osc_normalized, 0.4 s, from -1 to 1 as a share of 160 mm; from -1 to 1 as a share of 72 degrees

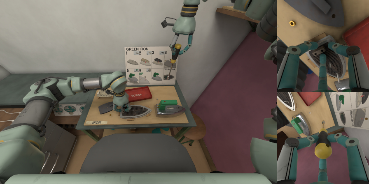R 594 -204 336, 0 0 -100, 61 -79 0, 25, tips 0 -20 144, 18 10 144, -17 10 144. L 427 97 41, 0 0 -100, 100 6 0, 29, tips 0 23 147, 19 -11 146, -19 -11 146. Base. Camera 106 0 559, 67 0 -75, 0 -100 0

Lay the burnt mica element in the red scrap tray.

[0.000, 0.000, 0.000, 0.000, 0.000, 0.000, 0.86, 0.000, 0.000, 0.000, 0.000, 0.000, 0.000, 0.000, 0.000, 0.000, 0.000, 0.000, 0.000, 0.000, 0.000, 0.000, 0.79, 0.000, -0.038, -0.001, -0.032, 0.015, 0.000, 0.032, 0.015, 0.000, 0.000, 0.000, 0.000]
